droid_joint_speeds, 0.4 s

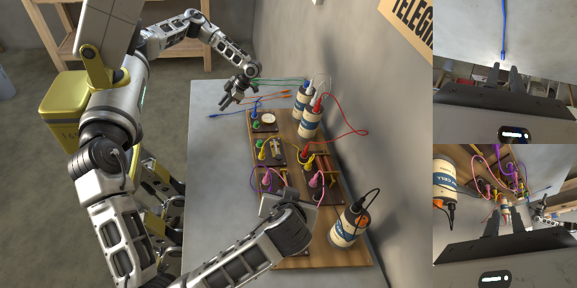R joints 37 57 -15 102 -79 84 -42, 465 -247 258, 26 70 -67, -94 34 0, 24. L joints 84 56 -109 90 107 -94 34, 336 315 68, -58 -3 -82, 4 -100 1, 24. Torso joints 413. Base. Camera 291 -582 845, 1 66 -75, 100 -4 -2

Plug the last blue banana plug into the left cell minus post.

[0.00, 0.00, 0.00, 0.00, 0.00, 0.00, 0.00, 0.78, -0.20, 0.17, -0.02, 0.04, 0.01, 0.27, 0.17, 0.79, 0.000, 0.000, 0.000, 0.000]
